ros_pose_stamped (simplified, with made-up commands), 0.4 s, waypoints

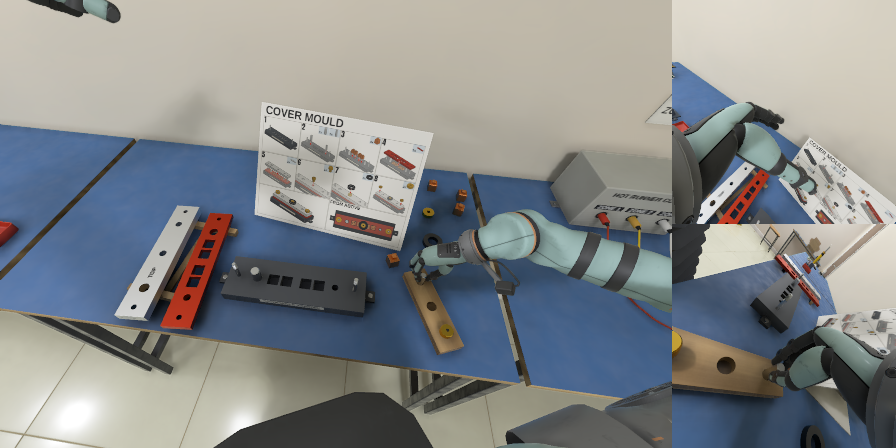R 354 -300 47, 3 6 -100, 49 87 7, 6, tips 13 29 105, 21 48 106, 5 47 106. L 461 97 511, 41 -75 -52, -86 -51 7, 81, tips 13 10 103, 18 -89 104, 3 -89 105. Base. Head -16 45. Camera 126 -23 580, 60 -19 -77, -27 -96 3
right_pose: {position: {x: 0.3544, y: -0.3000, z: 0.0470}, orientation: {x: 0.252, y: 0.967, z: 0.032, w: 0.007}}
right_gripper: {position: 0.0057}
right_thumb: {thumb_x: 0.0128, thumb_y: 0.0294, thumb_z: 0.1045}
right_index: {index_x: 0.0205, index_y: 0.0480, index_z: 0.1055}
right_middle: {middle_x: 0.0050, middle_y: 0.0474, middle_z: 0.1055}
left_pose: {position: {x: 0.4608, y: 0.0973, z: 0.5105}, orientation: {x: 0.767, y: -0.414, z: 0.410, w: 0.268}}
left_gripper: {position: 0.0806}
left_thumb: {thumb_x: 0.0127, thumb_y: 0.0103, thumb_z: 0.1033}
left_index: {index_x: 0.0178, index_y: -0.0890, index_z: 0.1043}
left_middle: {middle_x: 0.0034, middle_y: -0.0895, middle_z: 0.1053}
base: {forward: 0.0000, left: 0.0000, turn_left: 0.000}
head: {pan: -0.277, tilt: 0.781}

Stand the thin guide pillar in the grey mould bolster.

right_pose: {position: {x: 0.3547, y: -0.2996, z: 0.0665}, orientation: {x: 0.252, y: 0.967, z: 0.032, w: 0.007}}
right_gripper: {position: 0.0000}
right_thumb: {thumb_x: 0.0135, thumb_y: 0.0408, thumb_z: 0.1010}
right_index: {index_x: 0.0185, index_y: 0.0420, index_z: 0.1035}
right_middle: {middle_x: 0.0047, middle_y: 0.0410, middle_z: 0.1031}
left_pose: {position: {x: 0.4605, y: 0.0975, z: 0.5107}, orientation: {x: 0.767, y: -0.415, z: 0.410, w: 0.268}}
